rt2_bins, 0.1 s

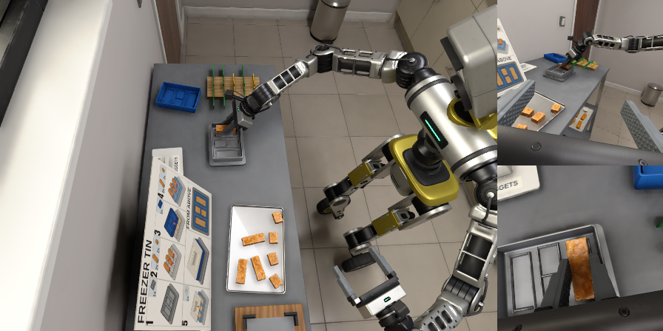R 626 -336 57, 56 -12 -82, -21 -98 0, 24. L 452 261 221, 16 -99 -7, -99 -15 -8, 110. Base. Camera 827 335 1028, -21 -44 -87, -95 30 8

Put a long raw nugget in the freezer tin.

0 128 128 124 128 128 128 254 128 128 128 128 128 128 0 128 128 128
